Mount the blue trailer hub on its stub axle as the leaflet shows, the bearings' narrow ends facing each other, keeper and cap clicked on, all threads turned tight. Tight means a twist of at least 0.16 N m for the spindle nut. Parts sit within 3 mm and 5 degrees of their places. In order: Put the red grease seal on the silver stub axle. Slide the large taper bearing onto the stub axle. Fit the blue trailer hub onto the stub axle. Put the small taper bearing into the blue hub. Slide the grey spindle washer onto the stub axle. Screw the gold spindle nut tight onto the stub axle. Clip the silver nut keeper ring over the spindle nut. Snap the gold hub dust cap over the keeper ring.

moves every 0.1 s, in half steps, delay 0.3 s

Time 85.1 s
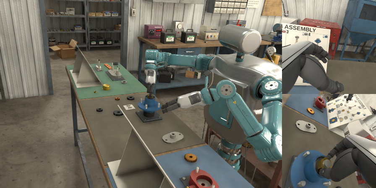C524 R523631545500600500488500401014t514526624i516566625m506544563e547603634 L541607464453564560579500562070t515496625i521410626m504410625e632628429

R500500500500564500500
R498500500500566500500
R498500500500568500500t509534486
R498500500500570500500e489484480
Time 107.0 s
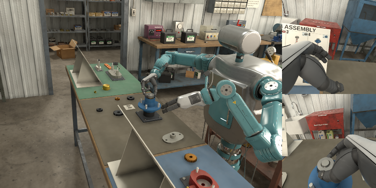C524 R523631546520565426403501475022t514520624i515572625m507544565e562606657 L541607464453564560579500562070t515496625i521410626m504410625e632628429

Rt501499500i500501500
Rt501498500i500502500
Rt500498500i500503500
Rt500495500i500506500m500500504
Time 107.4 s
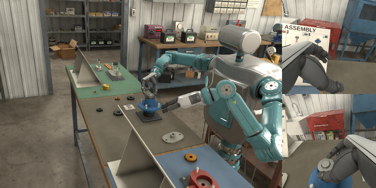C524 R523630546519564426403500474025t513518624i514574626m507544565e562605657 L541607464453564560579500562070t515496625i521410626m504410625e632628429

Rt501497500m500500506
Rm500500506
Rm500500504
Ri501500500m500500503
hold
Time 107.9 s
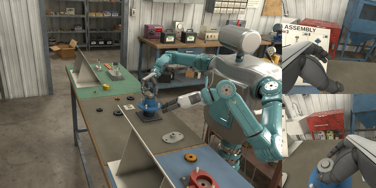C524 R523630546520565426403500474032t514514624i514579626m507543569e562605657 L541607464453564560579500562070t515496625i521410626m504410625e632628429

hold
R494482520t500497500i500503500
R487466542
R480458564500504500500t501494500i500506500
R474464574500510500500
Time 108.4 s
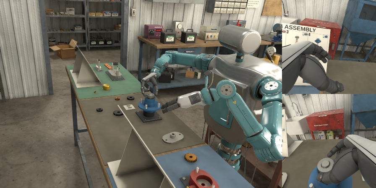C524 R523630546520565426403500474032t515514624i515580626m507543574e562605657 L541607464453564560579500562070t515496625i521410626m504410625e632628429

R463484582500520500500
R456506586500530500500
R451520589500536500500t500499500
R451526589500536500500
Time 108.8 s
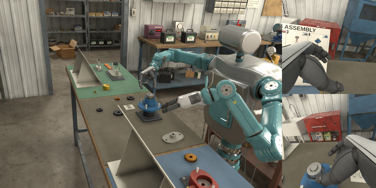C524 R519623558517565426403500478040t515509624i515585626m507543574e569601663 L541607464453564560579500562070t515496625i521410626m504410625e632628429

R450526587498536500500
R450528587498538500500
R448528588500538500500
R450528585500538500500
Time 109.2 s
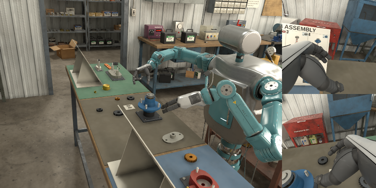C524 R508626576499565424400500501042t516507624i515586626m507543574e578599670 L541607464453564560579500562070t515496625i521410626m504410625e632628429

R450528585500538500500
R450528585500538500500
R448526586500538502500
R448526586500538502500
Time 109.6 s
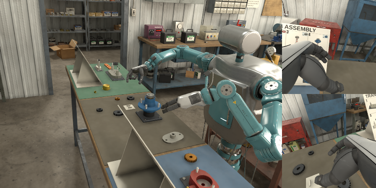C524 R497631594479564426404500527043t516507624i515586626m507543574e584598673 L541607464453564560579500562070t515496625i521410626m504410625e632628429

R448526586500538500500
R449528583500538500500
R449528583500538500500
R447528584500538502500
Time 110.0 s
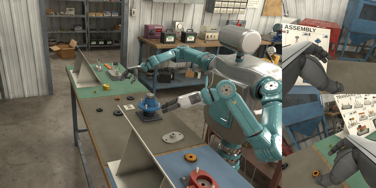C524 R485637613460563434415500552043t516507624i515586626m507543574e585598673 L541607464453564560579500562070t515496625i521410626m504410625e632628429

R447528584500538502500
R448526579500538500500e469512482
R458522567500532500500
R466514551500524502500
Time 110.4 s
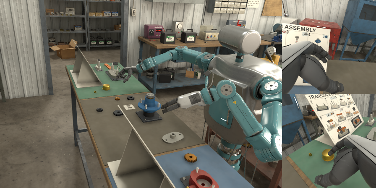C524 R474643631444563447431500573043t516507624i515586626m507543574e581600672 L541607464453564560579500562070t515496625i521410626m504410625e632628429

R482510529502514500500
hold
R500500500500502500500
hold
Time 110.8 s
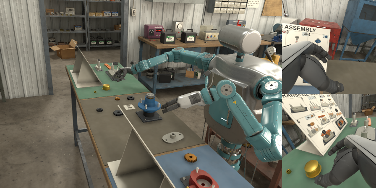C524 R464648646433563460449500586043t516507624i515586626m507543574e576603668 L541607464453564560579500562070t515496625i521410626m504410625e632628429

hold
R483514489
R466530479
R454540471
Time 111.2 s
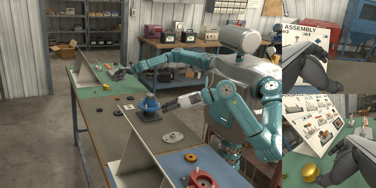C524 R464648647432563462452500588043t516507624i515586626m507543574e575603668 L541607464453564560579500562070t515496625i521410626m504410625e632628429

R453540474
R460536476
R467532481
R474524485
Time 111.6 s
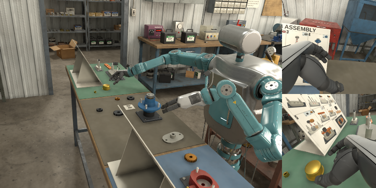C524 R458653643432563462451500587043t516507624i515586626m507543574e569607663 L541607464453564560579500562070t515496625i521410626m504410625e632628429

R481516490
R490508494
hold
hold
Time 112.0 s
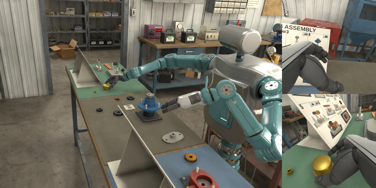C524 R450660639432563462452500587043t516507624i515586626m507543574e562612656 L541607464453564560579500562070t515496625i521410626m504410625e632628429

Rt500502500i500498500
Rt500504500i500496500
Rt500504500i500496500
Rt500504500i500496500
Rt500504500i500495500
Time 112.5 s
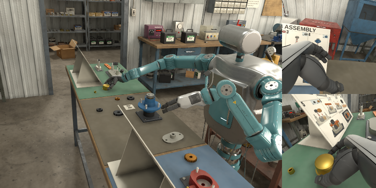C524 R449661638432563462452500588041t516508624i515585626m507543574e561613654 L541607464453564560579500562070t515496625i521410626m504410625e632628429

Ri500495500
Rt500503500i500495500
Rt500504500i500495500
Ri500498500
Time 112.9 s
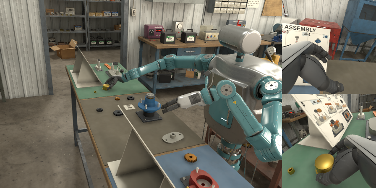C524 R449661638432563462452500588033t515513624i515579626m507543574e561613654 L541607464453564560579500562070t515496625i521410626m504410625e632628429

Ri500496499
Rt500511499i501488498m500500498
Rt501518497i502481496m500500497
Rt501520496i502481496m500500497
Rt501521496i502480495m500500497
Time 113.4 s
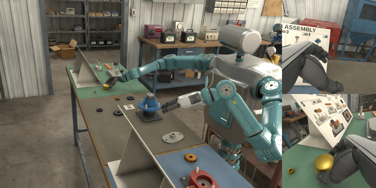C524 R449661639432563462452500588030t515515625i515576625m507543574e561613654 L541607464453564560579500562070t515496625i521410626m504410625e632628429

Ri502479495m500500497
Rm500500497
Rm500500497
hold
R500492500m500500497
R500478500
R508458492500496500500
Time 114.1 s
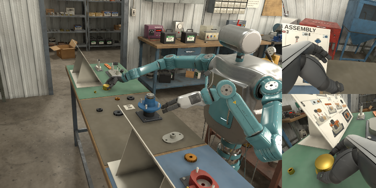C524 R449661639432563462452500588028t515516624i515574625m507544567e561613654 L541607464453564560579500562070t515496625i521410626m504410625e632628429

R521444475500488500500m500501498e518468527
R535444455500478500500
R547458438500470500500
R555468428500464500500
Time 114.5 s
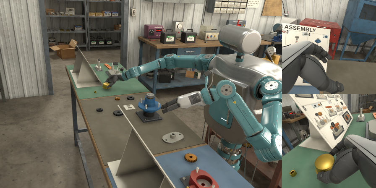C524 R450656638432563462451500587028t515516624i514574625m507544565e562611656 L541607464453564560579500562070t515496625i521410626m504410625e632628429

R559470425500462500500
R559470425500462500500
R558470423500462500500
R558470421498464498500
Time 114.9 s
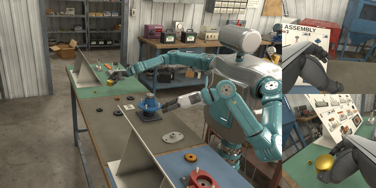C524 R459647626441563450435499576028t515516624i514574625m507545563e568606662 L541607464453564560579500562070t515496625i521410626m504410625e632628429

R558470421498462498500
R556470424500462500500
R556470424500462500500
R556470422500462500500
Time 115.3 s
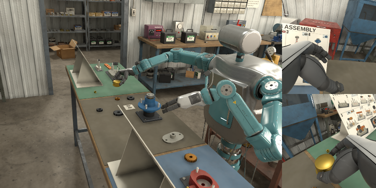C524 R472641610456563436418499557028t515516624i514574625m507545563e573603667 L541607464453564560579500562070t515496625i521410626m504410625e632628429

R558470421500462498500
R558470421500464498500
R558470421498464500500
R556472420498462500500e483492489
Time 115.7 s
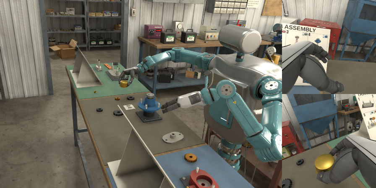C524 R484635593474563427406499533028t515516624i514574625m507545563e575601668 L541607464453564560579500562070t515496625i521410626m504410625e632628429

R556472422500462500500
R556468420500464500500
R556470422500464498500
R551472429500466498500
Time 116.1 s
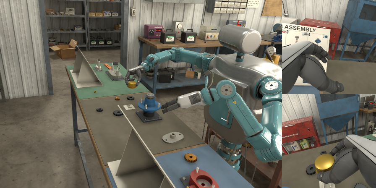C524 R497629577494563423400500508028t515516624i514574625m507545563e573600667 L541607464453564560579500562070t515496625i521410626m504410625e632628429

R540478442500474500500
R526486461500482500500
R512494483
hold
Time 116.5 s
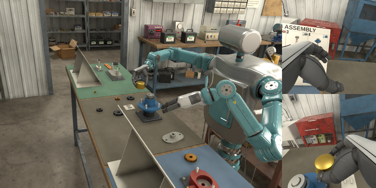C524 R509622561514563424402500482028t515516624i514574625m507545563e567599662 L541607464453564560579500562070t515496625i521410626m504410625e632628429

hold
hold
R515500484
R532500468
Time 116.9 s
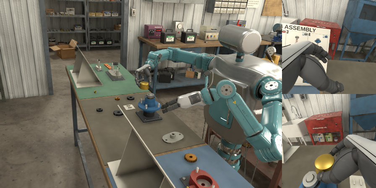C524 R513621556520563425403500474028t515516624i514574625m507545563e565599660 L541607464453564560579500562070t515496625i521410626m504410625e632628429

R542500460
R540502460
R529512473
R515520486e494500493
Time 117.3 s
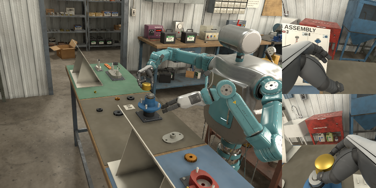C524 R517621552520563425403500474028t515516624i514574625m507545563e564600659 L541607464453564560579500562070t515496625i521410626m504410625e632628429

R505522495t500521496
R502518498
R500518500
R500516500
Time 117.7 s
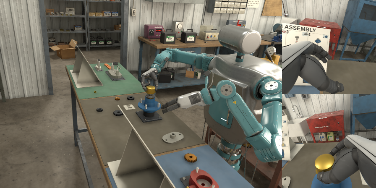C524 R522623547520563425403500475028t515516624i514574625m507545563e562600657 L541607464453564560579500562070t515496625i521410626m504410625e632628429

R500516500
R500518500
R500518500
R500516500
